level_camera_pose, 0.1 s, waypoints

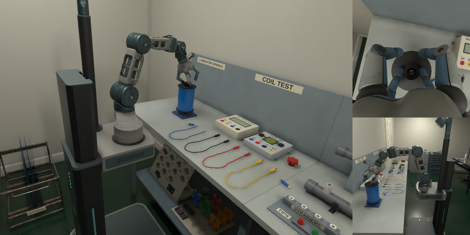R 119 405 1517, 37 85 38, 10 37 -92, 63, tips 0 -40 157, 37 0 157, 0 43 158, -42 0 158. Base. Camera 649, 3 41 91, 100 -7 0
R530601629537585538510537408063t500500500i500500500m500500500r500500500 B500500500

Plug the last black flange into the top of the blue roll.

R530601629537585538510537408071t500495500i507500501m500503500r496500500
